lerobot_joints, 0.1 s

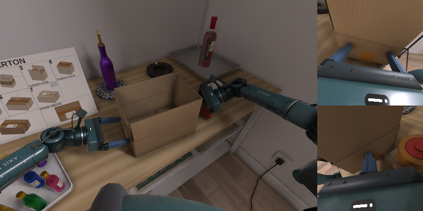R joints 49 52 -62 63 -44 67 -96, 532 -272 809, 17 86 -49, 98 -20 0, 0. L joints 44 39 -68 88 -51 34 -80, 484 21 816, 18 -93 -31, -98 -20 3, 104. Torso joints 349. Base. Head -15 44. Camera 109 -21 1281, 70 -19 -69, -26 -97 0
{"right_j1.pos": 49.0, "right_j2.pos": 52.4, "right_j3.pos": -61.5, "right_j4.pos": 62.5, "right_j5.pos": -44.3, "right_j6.pos": 67.1, "right_j7.pos": -95.7, "right_grip.pos": 0, "left_j1.pos": 43.6, "left_j2.pos": 39.3, "left_j3.pos": -68.1, "left_j4.pos": 88.1, "left_j5.pos": -51.1, "left_j6.pos": 33.8, "left_j7.pos": -80.3, "left_grip.pos": 94, "t1.pos": 349.2, "forward.pos": 0.0, "left.pos": 0.0, "turn_left.pos": 0.0, "pan.pos": -15.0, "tilt.pos": 43.9}

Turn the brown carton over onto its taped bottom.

{"right_j1.pos": 48.4, "right_j2.pos": 51.2, "right_j3.pos": -61.7, "right_j4.pos": 62.3, "right_j5.pos": -44.1, "right_j6.pos": 67.0, "right_j7.pos": -96.3, "right_grip.pos": 0, "left_j1.pos": 44.1, "left_j2.pos": 38.3, "left_j3.pos": -69.2, "left_j4.pos": 88.0, "left_j5.pos": -52.6, "left_j6.pos": 32.6, "left_j7.pos": -80.1, "left_grip.pos": 94, "t1.pos": 349.2, "forward.pos": 0.0, "left.pos": 0.0, "turn_left.pos": 0.0, "pan.pos": -15.0, "tilt.pos": 43.9}
